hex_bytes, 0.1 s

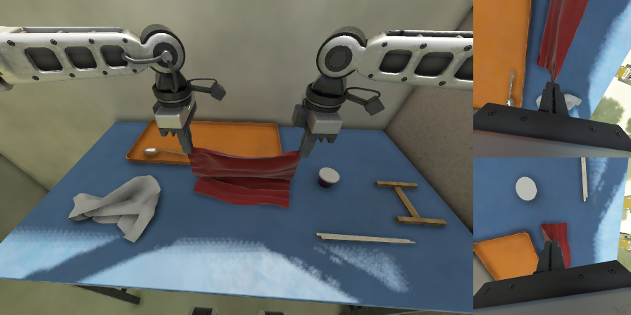R 161 289 309, 0 100 0, -6 0 -100, 2. L -120 289 325, 0 100 0, -6 0 -100, 2. Base. Camera 467, 0 71 70, 100 0 0

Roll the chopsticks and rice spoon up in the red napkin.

8067786F2800800800FFF8037796F1800800800F32800800800
